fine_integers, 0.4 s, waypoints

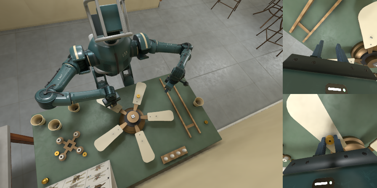R 329 -103 111, 0 0 -100, -23 97 0, 25. L 375 303 196, 0 0 -100, 57 -82 0, 40. Base. Camera 681 -127 1024, -36 25 -90, 37 92 11
32878,-10282,11128,3614,-31198,16,2508,37519,30335,19551,-29948,-9379,-56,4017,0,0,0

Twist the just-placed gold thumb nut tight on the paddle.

32872,-10286,11115,-5531,-30912,10,6,37496,30322,19561,-29948,-9378,-56,4017,-11,6,-4
